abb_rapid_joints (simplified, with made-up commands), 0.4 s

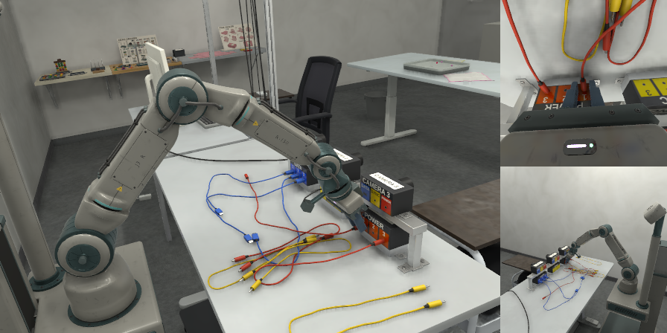R joints 9 35 0 94 9 24 -17, 696 -88 49, 45 0 -90, 0 100 0, 21. Torso joints 344. Base. Camera 166 -804 609, 30 87 -40, 93 -37 -9
MoveAbsJ [9.4,35.2,0.2,94.5,9.2,24.4,-16.6], v10, fine, tool0;
g_MoveTo 21.3;
Set_torso [343.7];
Set_base [0.0,0.0,0.0];

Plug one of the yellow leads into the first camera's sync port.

MoveAbsJ [9.0,31.5,-0.2,95.9,8.9,26.7,-16.1], v80, fine, tool0;
